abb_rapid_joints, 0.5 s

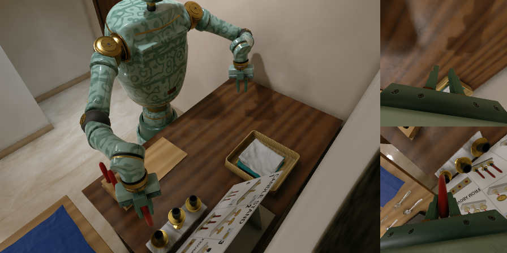R joints 68 46 -25 62 90 -127 68, 587 -525 232, 18 -9 -98, 49 87 1, 20. L joints 60 46 -55 124 109 -132 50, 438 205 179, 20 1 -98, 87 46 18, 24. Torso joints 313. Base. Camera 897 -651 897, -48 50 -72, 74 67 -2
T_ROB_R: MoveAbsJ [68.0,46.3,-25.4,61.6,90.0,-126.9,68.1], vmax, fine, tool0;
T_ROB_R: g_MoveTo 20.3;
T_ROB_L: MoveAbsJ [60.2,45.7,-55.0,124.5,108.6,-131.7,50.0], vmax, fine, tool0;
T_ROB_L: g_MoveTo 24.3;
Set_torso [312.6];
Set_base [0.0,0.0,0.0];

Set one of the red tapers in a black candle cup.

T_ROB_R: MoveAbsJ [74.8,39.7,-25.4,46.8,78.7,-119.2,57.4], vmax, fine, tool0;
T_ROB_R: g_MoveTo 17.4;
T_ROB_L: MoveAbsJ [60.2,45.8,-54.9,124.4,108.7,-131.6,50.0], vmax, fine, tool0;
